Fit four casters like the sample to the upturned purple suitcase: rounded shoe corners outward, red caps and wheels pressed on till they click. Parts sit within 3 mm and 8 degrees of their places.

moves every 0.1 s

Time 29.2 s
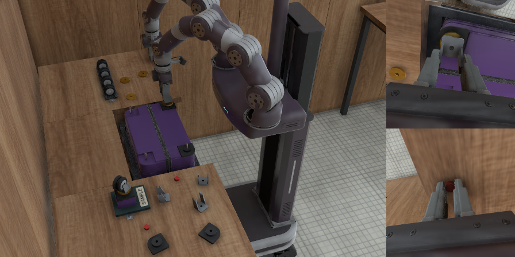C542 R447819742500600500404500472016e480709710 L465801643500600500530500405037e508700610

hold
R501501499
hold
hold
L501503499
L501505499
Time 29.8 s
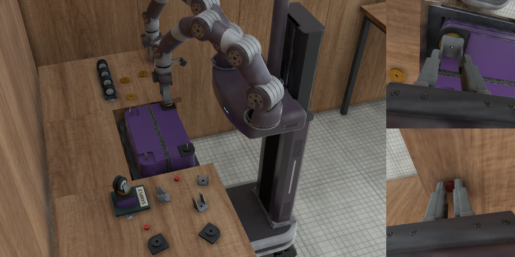C542 R447819742500600500404500472016e480709710 L465803643500600500530501405037e507701610

R501496499 L501504499
R501488499 L501502500500500500512
R502476495
R503467489
R506463476
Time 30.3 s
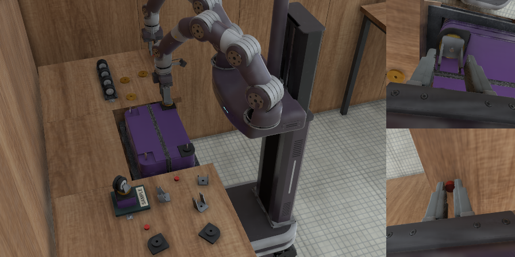C542 R448808739499600501404499472016e482702707 L465803643500600500530500405049e507701610

R508464463 L500499499
R510470454 L500494499
R512477449 L501488499
R513483446 L501482499
R513488444 L502480496500499500500
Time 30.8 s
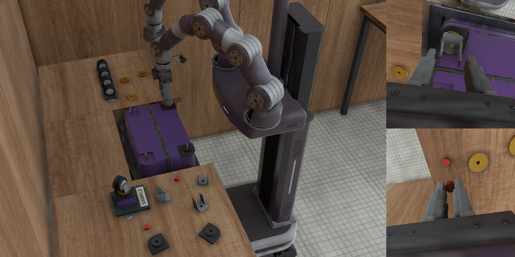C542 R454795714499600501404500472016e489684690 L465797643500600500530500405049e508699609

R513491444 L505485484500493500500
R513493444 L508493469500485500500
R513495443 L512498456500479500500
R513497442 L514499449500476500500
R513498443 L515499446500474499500
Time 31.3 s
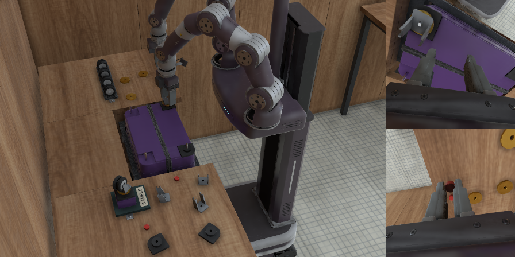C542 R460792684500600501404500472016e495676673 L471794623499600501560501420049e513689599

R513499443 L515499445499474499500
R513500443 L515500445499474500500
R513501443 L515501445499474500500
R513502446498499500500 L515501445499474499500
R511503450 L515501445499474499500
